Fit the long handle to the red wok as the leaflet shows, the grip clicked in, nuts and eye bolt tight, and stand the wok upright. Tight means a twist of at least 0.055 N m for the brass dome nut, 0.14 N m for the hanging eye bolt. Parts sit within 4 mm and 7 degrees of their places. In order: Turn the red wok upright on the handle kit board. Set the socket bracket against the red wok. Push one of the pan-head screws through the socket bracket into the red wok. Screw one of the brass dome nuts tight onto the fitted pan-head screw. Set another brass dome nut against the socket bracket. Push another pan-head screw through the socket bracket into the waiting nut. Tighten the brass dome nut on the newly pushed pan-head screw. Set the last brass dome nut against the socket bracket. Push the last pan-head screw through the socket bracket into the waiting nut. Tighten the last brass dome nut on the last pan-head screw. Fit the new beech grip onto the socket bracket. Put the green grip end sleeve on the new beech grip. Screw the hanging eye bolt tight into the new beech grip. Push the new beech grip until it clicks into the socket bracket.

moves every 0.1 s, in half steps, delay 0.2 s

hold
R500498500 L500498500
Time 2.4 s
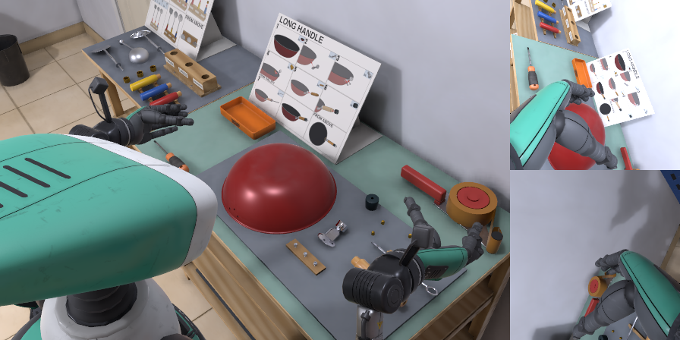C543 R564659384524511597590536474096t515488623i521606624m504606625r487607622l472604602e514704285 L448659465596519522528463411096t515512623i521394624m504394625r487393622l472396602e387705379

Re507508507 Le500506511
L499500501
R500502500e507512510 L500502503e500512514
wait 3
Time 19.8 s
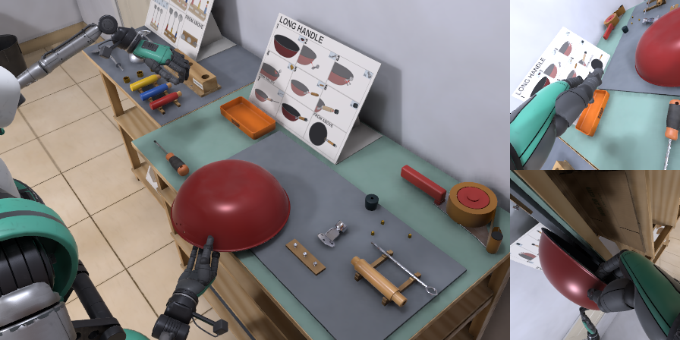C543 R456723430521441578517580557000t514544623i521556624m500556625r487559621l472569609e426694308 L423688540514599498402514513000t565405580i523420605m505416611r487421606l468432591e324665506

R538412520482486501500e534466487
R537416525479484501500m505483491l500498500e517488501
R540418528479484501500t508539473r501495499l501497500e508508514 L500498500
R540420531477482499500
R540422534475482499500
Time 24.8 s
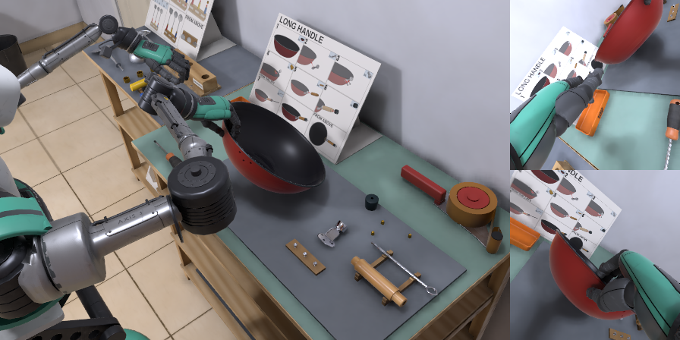C543 R465683477517598512584480551000t517544623i520557625m505554625r488553620l473559608e468635380 L423688541514599498402514513000t565405580i523420605m505416611r487421606l468432591e324665506

R490536463511468476500e520514440
R494542462512468478500e517516437
R497546459513468479500e513520435
R503550456513468479500e511528427
R506550456513470479500e506532428
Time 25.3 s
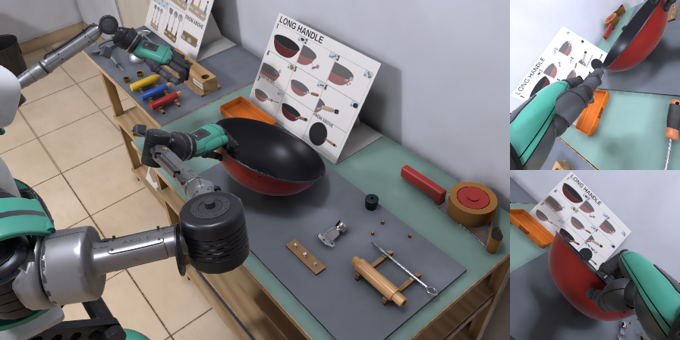C543 R463695469528592526560462570000t516543623i520557625m501552624r488552620l473559608e473640366 L423688541514599498402514513000t565405580i523420605m505416611r487421606l468432591e324665506

R504530472509482486500t500538476r501493496e503520453
R500510489506494495500e501508483
R500500500e500502497
R500500500504500496500
hold
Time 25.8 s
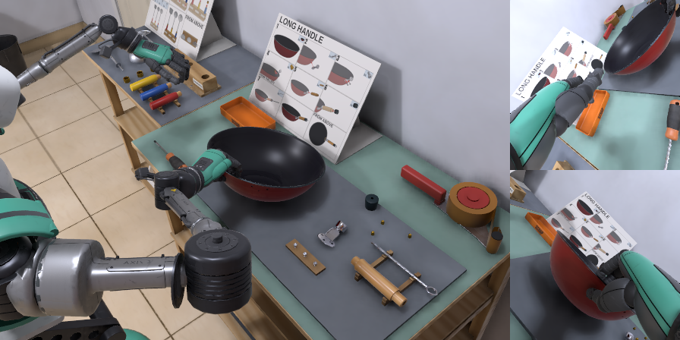C543 R464704462530588537543452577000t516544623i520556625m501552624r488552620l473559608e475645352 L423688540514599498402514513000t565405580i523420605m505416611r487421606l468432591e324665506

hold
hold
hold
R509522483507486493500
R519550465510472490500
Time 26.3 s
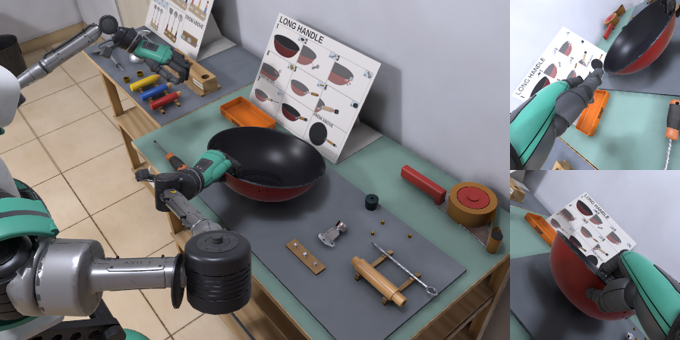C543 R464704462531587538543452576000t516544623i520556625m501552624r488552620l473559608e474645352 L423688540514599498402514513000t565405580i523420605m505416611r487421606l468432591e324665506

R528566454509464489500
R528566457507464490500
R519544471504476493500
R506518489
hold
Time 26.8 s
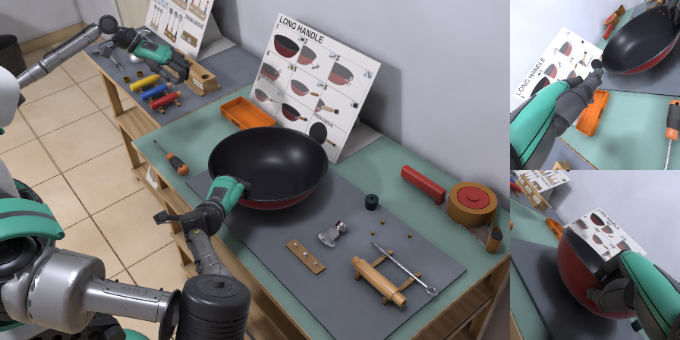C543 R470717454526583550519445581000t516544623i520556625m502552623r488550619l473559608e473651338 L423688540514599498402514513000t565405580i523420605m505416611r487421606l468432591e324665506

hold
R500504500497500503500t499530483i500479490m503490494r500497498
R501508499t499511496i500493498m501497499r500499499
Rt500499500i501501500m500501500r500501500l500501500
Rt500499500i502501500m500501500r500501500l500502500
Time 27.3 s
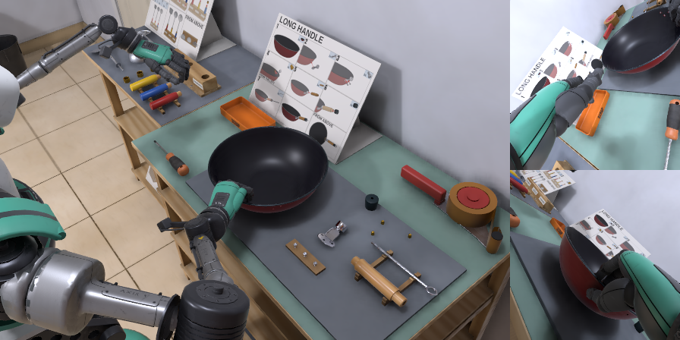C543 R470719453525583550517446582000t516544623i518556625m502552623r488550619l473559608e472653336 L423688540514599498402514513000t565405580i523420605m505416611r487421606l468432591e324665506

Rt500499500i500502500m499502500r500502500l500503500
R497494500t500499500i500502500m499503500r500503500l500503500e501494501
R492474491t500494500i500506500m499507500r500506501l500506500e502482490
R486452483t499486499i501511500m500511500r499512502l500511501e501470477
R487440477t499482500i501514500m501513501r499517502l500513501e498464469
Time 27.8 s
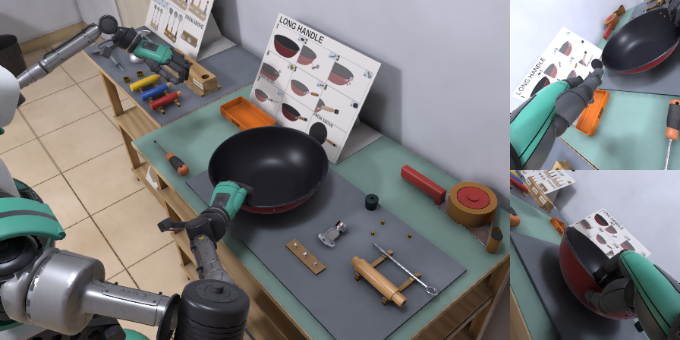C543 R469718453525583550517446582003t516539624i520559625m501555624r488553619l473562608e472652336 L423688540514599498402514513000t565405580i523420605m505416611r487421606l468432591e324665506

R488434478t499487500i501510500m501512501e495464469
R501428480499500501500i500503500m502508501r500508501l500503500e494456467
R519428479494498503500r501504501e491446464
R553446466489496505500i500499500m502502500e484440454
R581466449483494508500m501501500e477444450
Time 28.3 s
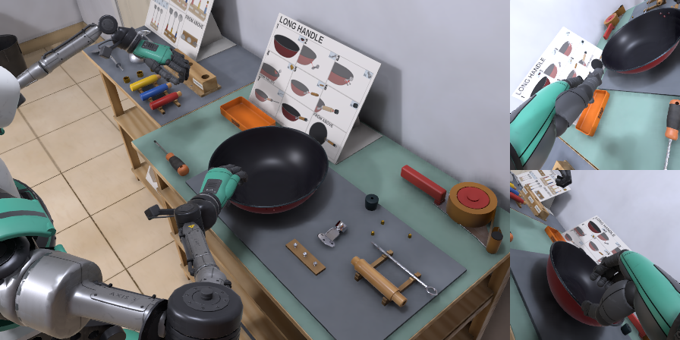C543 R468701448524584549518446582035t515522624i521573625m503571625r487571621l473575609e471643328 L423688540514599498402514513000t565405580i523420605m505416611r487421606l468432591e324665506

R589480443481494509500r500501500e477452455
R582484447481494509500e481442477 Le497496500
R568484455486496508500e486434497
R549490470489498505500e491454503
R535492481491500503500e494476500
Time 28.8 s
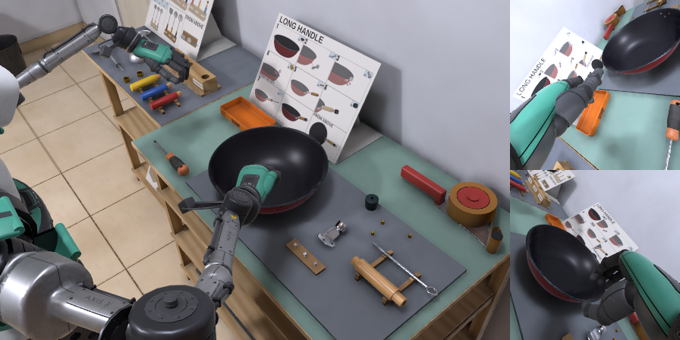C543 R488694434516591538517460590036t515521624i521572625m504572625r488573622l473575609e466628318 L423688540514599498402514513000t565405580i523420605m505416611r487421606l468432591e324664506

R527496482494500503500e496494496
R525496482494498503500e497502494
R526494484494498503500
R523494484494498503500
R523494484494498503500
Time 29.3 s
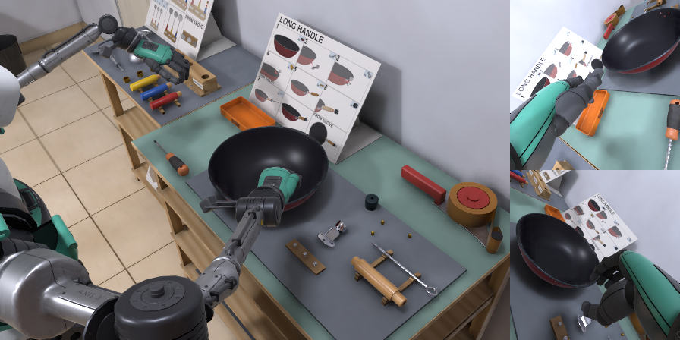C543 R496692429513594532517466593036t515521624i521572625m504572625r488573622l473575609e465622317 L423688540514599498402514513000t565405580i523420605m505416611r487421606l468432591e324664506

R548492472490496504500e500536486
R578488451483494508500e503542492 Le500502500
R597484436480494511500
R601480435480494511500
R574484453484494507500
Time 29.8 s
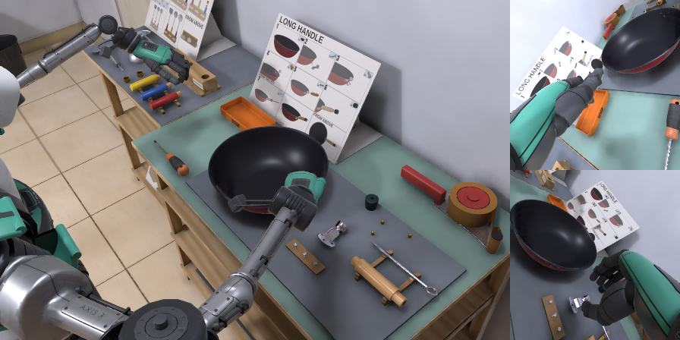C543 R510690419507597523515477596036t515521624i521572625m504572625r488573622l473575609e465630314 L423688541514599498402514513000t565405580i523420605m505416611r487421606l468432591e324665506

R532492478
R504498496497500500500
hold
hold
R501498501 L500498500
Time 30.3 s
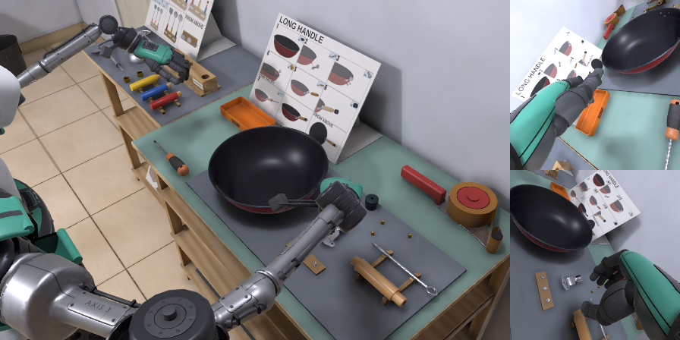C543 R522688411502599514513486598036t515521624i521572625m504572625r488573622l473575609e467631317 L423688540514599498402514513000t565405580i523420605m505416611r487421606l468432591e324664506

hold
R500498500e500508497 L500496500e503510503
R499498499e500516494 Le504516507
Re500524494 Le503522509
Re500526494 L500496500e503522509
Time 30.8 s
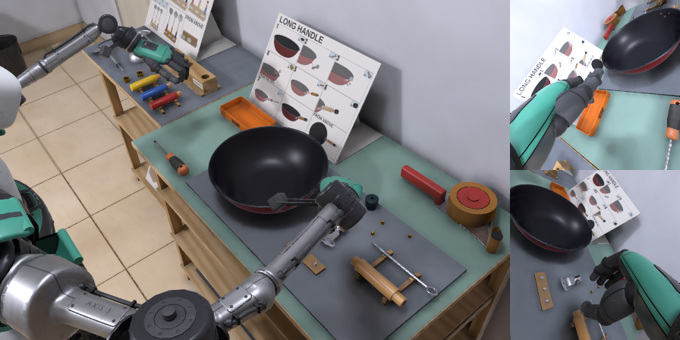C543 R522688411502599514513486598036t515521624i521572625m504572625r488573622l473575609e467631317 L423687540514599498402514513000t565405580i523420605m505416611r487421606l468432591e324665506

Re502530496 Le504524510
Re503534494 Le505526511
R500496500e503538494 Le507530513
Re504542496 Le510532513
Re504542496 Le510532513
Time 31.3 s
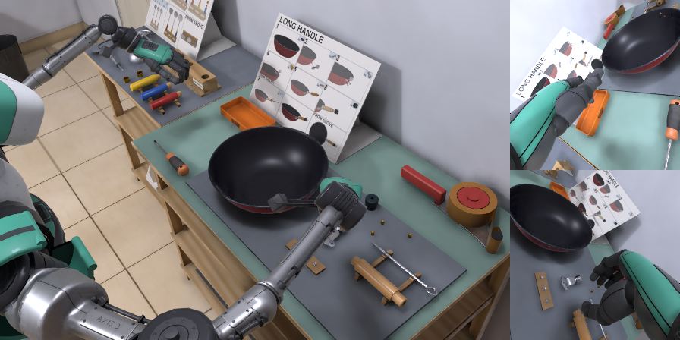C543 R522687411502599514513486598036t515521624i521572625m504572625r488573622l473575609e467641316 L423687540514599498402514513000t565405580i523420605m505416611r487421606l468432591e325673509

R500496500e504540499 L499496499e510532513
Re506542500 Le512534513
R499498499e506542500 Le514534515
Re507544502 L500498500e515534516
Re508546503 L500500500e518536516
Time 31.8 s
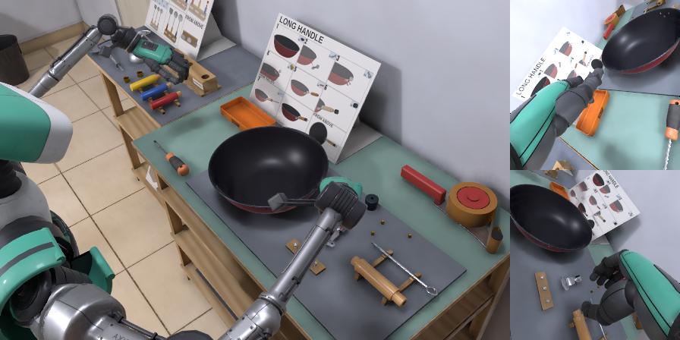C543 R522687411502599514513486598036t515521624i521572625m504572625r488573622l473575609e468650315 L423687540514599498402514513000t565405580i523420605m505416611r487421606l468432591e327680512

R500500500e510544505 L500500500e519536515
Re508536506 Le517530512
Re507528504 L499500499e514524512
R500500500e507522504 Le511516509
Re504514504 L500502500
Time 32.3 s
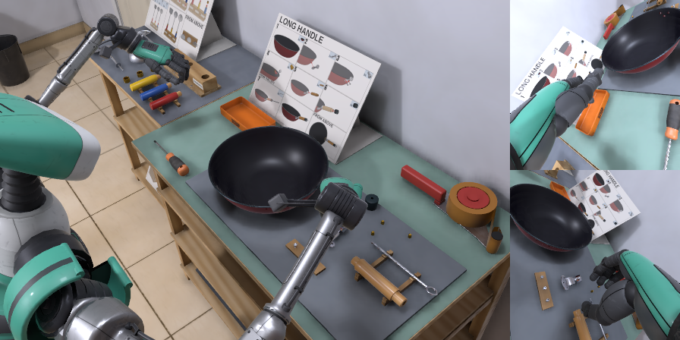C543 R522687411502599514513486598036t515521624i521572625m504572625r488573622l473575609e470662316 L423687541514599498402514513000t565405580i523420605m505416611r487421606l468432591e331690516

R500502500 L500500500
hold
hold
R500502500
hold
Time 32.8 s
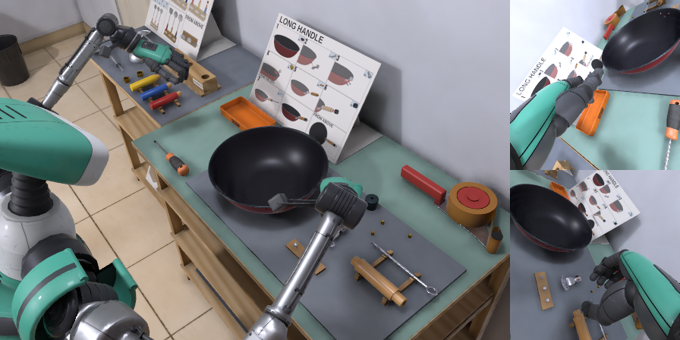C543 R522687411502599514513486598036t515521624i521572625m504572625r488573622l473575609e471665316 L423687540514599498402515513000t565405580i523420605m505416611r487421606l468432591e333692517

hold
R497500503 L496500501 B500500499
R493500510500498500500 L484500504500498500500 B501499496
R488500522500496500500 L470500509500496500500 B503497491
R483502532500494500500 L459502511499494501500 B505496486
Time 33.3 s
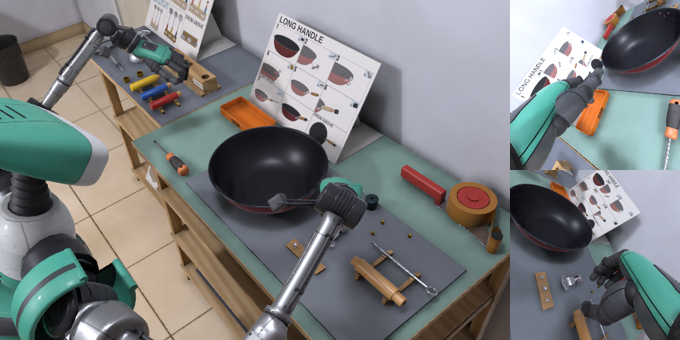C543 R522687411502599514513486598036t515521624i521572625m504572625r488573622l473575609e471665316 L423688541514599498402514513000t565405580i523420605m505416611r487421606l468432591e333692517

R482502536500494500500 L454502513499494501500 B506496483
R479500539500494500500 L450502514501494501500 B506495483
R479500536500494500500 L452500513501494501500 B505495484
R484500526500494500500 L462498509500494500500 B504496487
R490500515 L476498506 B503498491
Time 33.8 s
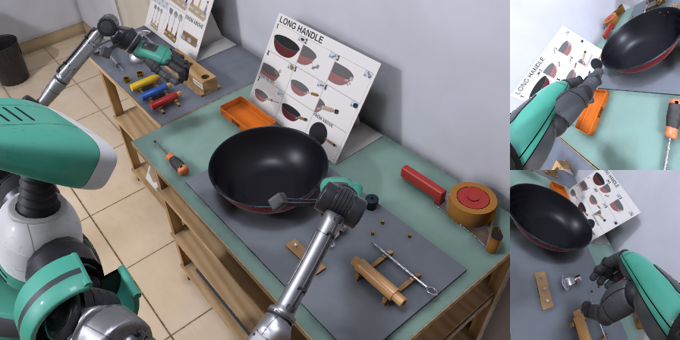C543 R522688412502599514513486598036t515521624i521572625m504572625r488573622l473575609e473663315 L423688541514599499402514513000t565405580i523420605m505416611r487421606l468432591e331690516

hold
hold
hold
L499500499
hold
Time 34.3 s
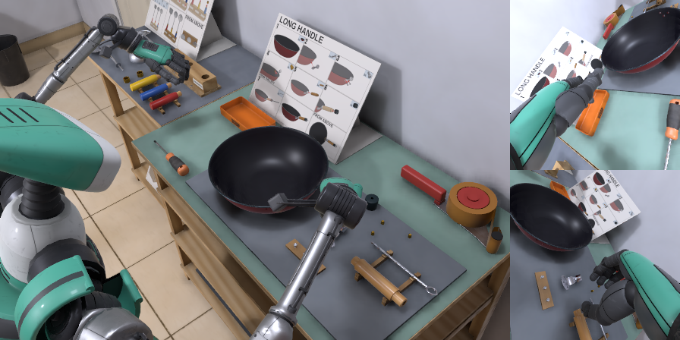C543 R522688411502599514513486598036t515521624i521572625m504572625r488573622l473575609e474662313 L423688541514599498402514513000t565405580i523420605m505416611r487421606l468432591e330687515

R500500500
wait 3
R499500501
R497500506 B501499498
R494500511500498500500 B502499495
R491500517500496500500 B502498492
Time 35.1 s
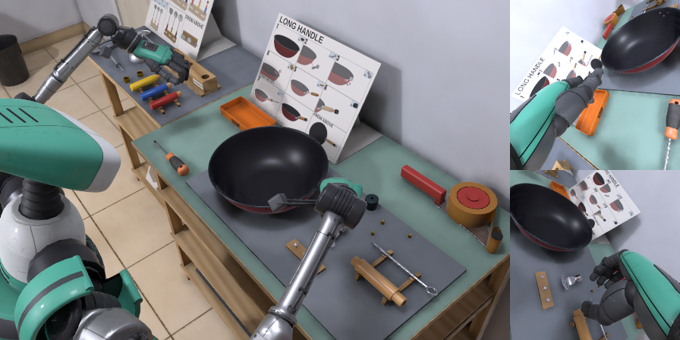C543 R522688411502599514513486598036t515521624i521572625m504572625r488573622l473575609e474662313 L423688540514599498402514513000t565405580i523420605m505416611r487421606l468432591e330687515

R487500524500496500500 B503497490
R482498531500494500500 B504496487
R482500536500494500500 B505496484
R480500540500492500500 B506496482
R476498545500492500500 B507495481
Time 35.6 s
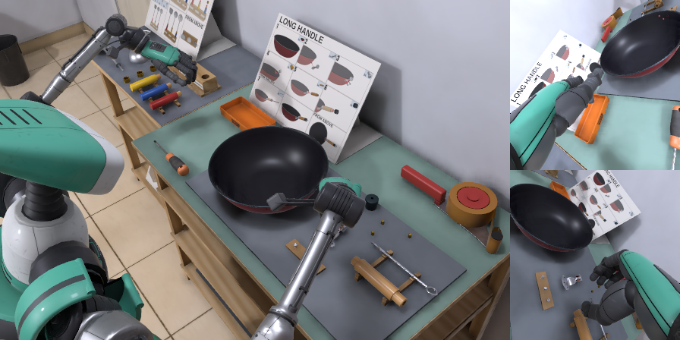C543 R521688411502599514513486598036t515521624i521572625m504572625r488573622l473575609e475661312 L430688538514599498402514516000t565405580i523420605m505416611r487421606l468432591e336687516

R473500547500492500500e511484526 B507494479
R472500549501492501500e509484524 B507494478
R470498550503490500500e512488527 B507494477
R470500553500490500500e515488533 B507494476
R472500551500490500500e513488532 B507494476
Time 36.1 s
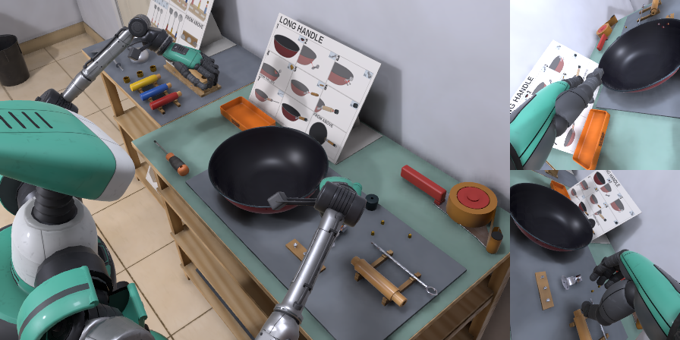C543 R522688411501599514513486598036t515521624i521572625m504572625r488573622l473575609e478657310 L447688532514599497404514524000t565405580i523420605m505416611r487421606l468432591e353686517

R473500550500492500500e512488530 B507494477
R473500547501492499500 B507494479
R475498546501492499500 B507494480
R476500542500492500500 B506495481
R478500538500494500500 B506496483
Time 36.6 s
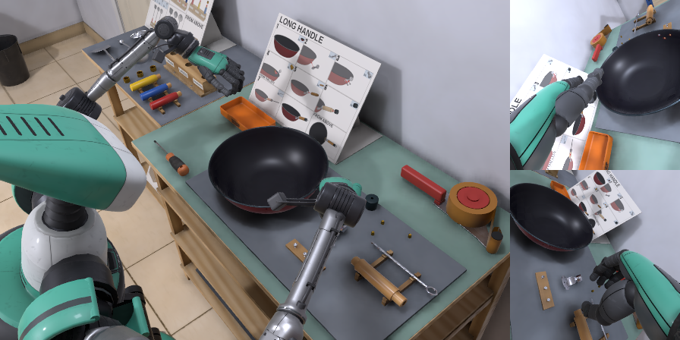C543 R522688411502599514513486598036t515521624i521572625m504572625r488573622l473575609e479654308 L462688524513599496406514532000t565405580i523420605m505416611r487421606l468432591e366687517

R481498532501494501500 B505496485
R485498528 B504496488
R490500518500496500500 B503497490
R491498514e502492511 B502499493
Re500492506
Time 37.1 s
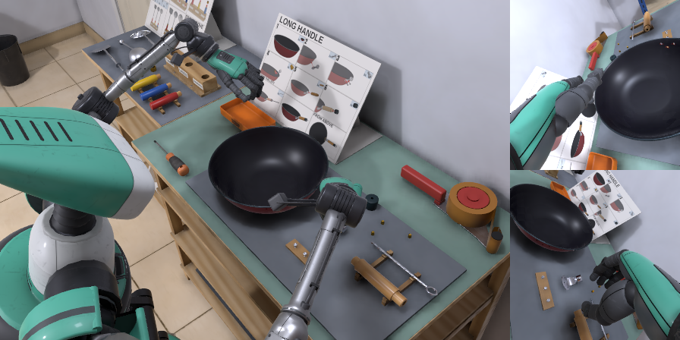C543 R522688411501599514514486598036t515521624i521572625m504572625r488573622l473575609e481653307 L475688517513599495408514538000t565405580i523420605m505416611r487421606l468432591e379687516

hold
hold
hold
hold
hold
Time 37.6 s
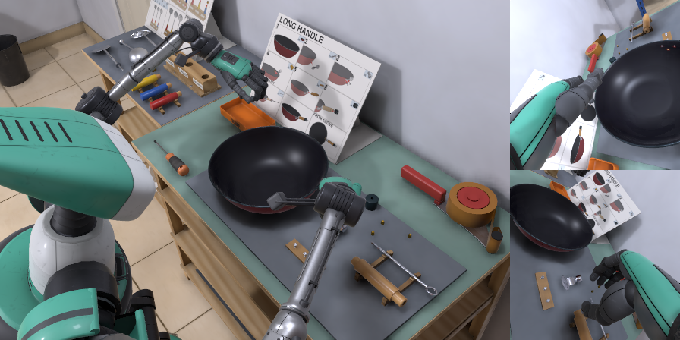C543 R522688411502599514514486598036t515521624i521572625m504572625r488573622l473575609e481652307 L476688516513599495409514538000t565405580i523420605m505416611r487421606l468432591e379686516

hold
Rt500499501i500502501m500499500
Rt500492502i499510502m500491496r500495498l500498500
Rt500480502i497521502m501479480r501481487l502485496
Rt500472499i495527498m502473461r502469467l506468481
Rt500475497i495522496m502482457r502474453l506468463
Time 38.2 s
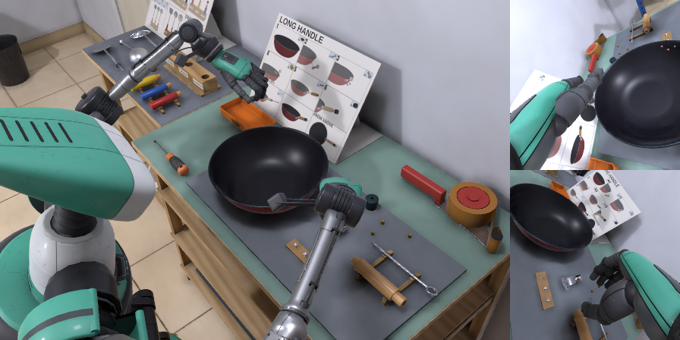C543 R522688411502599514514486598041t515517625i520579627m504567622r488570620l473574609e481652307 L476688516513599495409514538000t565405580i523420605m505416611r487421606l468432591e379686516

Rr501488461l502481459
Rm500499491r501499479l501495472
Rm500500497l500500487
Rm500500498r500500498
Rr500500498l501500498 Lt502502501i500499502
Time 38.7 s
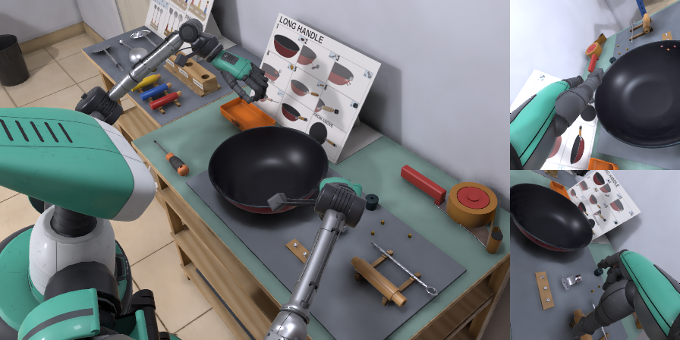C543 R522688411502599514514486598071t515488623i515606624m506543577r490540568l478538563e481652307 L476688516513599495409514538000t565405580i523420605m505416611r487421606l468432591e379686516

Rr500500499l501501499 Lt510521514i498494511m500509497r500505499l500501500
Lt505553533i495484518m500524489r501520491l501506498
Lt478580542i494481516m501535473r502533475l506521488
Lt444586529i494486508m502528471r503530465l509527477
Lt450558512r502517472l507521474
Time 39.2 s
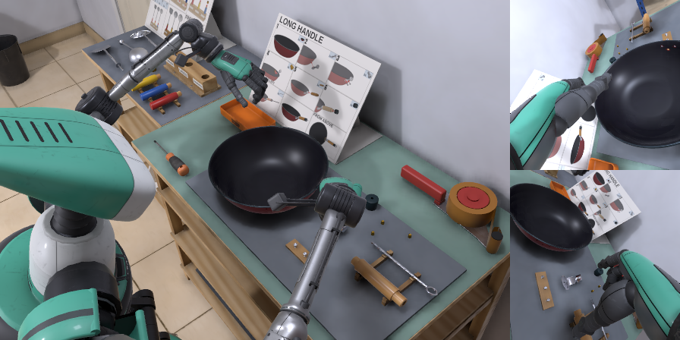C543 R522688411502599514514486598072t515488623i515606624m506543574r490540566l479539560e481652307 L476688516513599495409514538000t574425595i521411617m504427607r487429604l469433590e379686516

Li498497499l506509482
Lt489511497m500502495r500502495l504501493
Lt493505499m500502496r500501497l502500496
hold
Lr500500499l501500498
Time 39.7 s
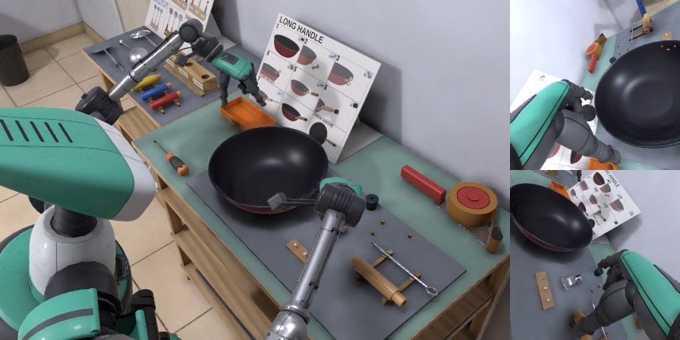C543 R522688411502599514514486598072t515488623i515606624m506543574r490540566l479539560e481652307 L476688516513599495409514538069t520510624i515397625m506455577r490459568l477461562e379686516

R499502501500498500500t500503501i500497501 L503500497497498503500t499497501i500503501
R501512510499492499500t500508502i500492502 L515502486481484515500t500492501i500508501
R502524520499484496500t500511501i500489501 L528502474464470529500t500489501i500512501
R502532526497480494500t500512501i500488501 L536502469456464535500t500489501i500510500
R503532527497480494500t500510500i500489500 L536504466456464538500t499488500
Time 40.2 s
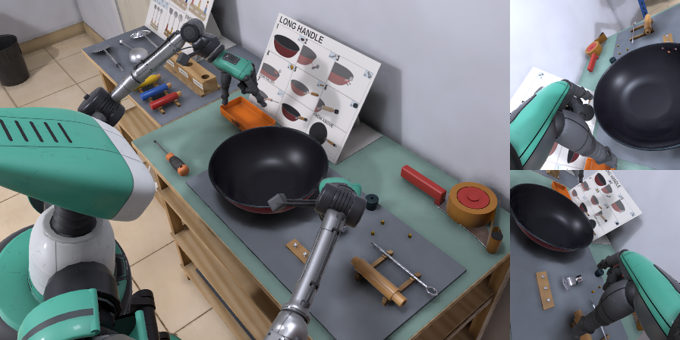C543 R522689413502599513509487599064t515493624i515600625m506543574r490540566l479539560e482653309 L478688514506599486405510530062t515507624i515403626m506456575r490460566l479461560e387689516

R502530526497480494500t500510500i500488500 L534504466456462538500t500488500i500506499
R501530524499480493500t500510500i500489500 L534506466455462537500t500489500i500510500
R501530524499480493500t500510500i500489500 L532506467456462535500t500489500i500511500
R504532524497480494500t500509500i500495500 L531508466455462537500t500496500i500504500
R504532524497480494500t500509500i500495500e513514534 L531508466455462537500t501479497i502519497m500500497r500500498l500500498
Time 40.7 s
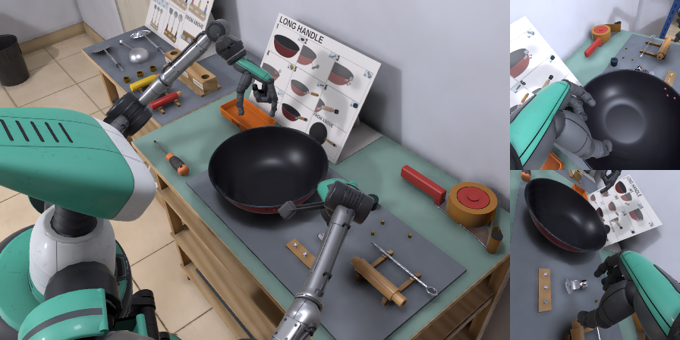C543 R523697419505599512492489599040t515508625i515583626m506543574r490540566l479539560e486657316 L486689504486585450401484500040t515491625i515415626m506456575r490460566l479461560e400691514

R502530526499480496500t500502499i500494499e510514531 L531508466455462537500t500499500i500503500m500500499r500500501l500501500
R501530524499480496500t501517496i502477495m500500498r500500498l500500498e510512534 L529506464455464537500t500497500i500505500r500500501
R501532524497480494500t500502500i500498500m500501500r499500500l500499500 L527510464455464537500t500507501i499493501m500500502l500500501
R502530526499480493500t501512498i501491498m500500499r500500499l500500499 L527508464455462537500t500503500m500500501
R502530526499480493500t499494501i499511502m500500501r500500501l500500501 L527508464455462537500
